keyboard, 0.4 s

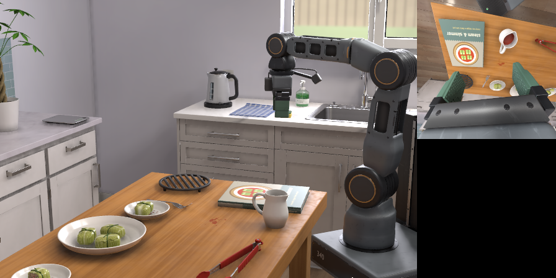R 207 361 1812, 0 100 1, -4 1 -100, 94. Camera 682, 0 24 97, 100 1 0

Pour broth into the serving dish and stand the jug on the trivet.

> a9 f82 s56 e17
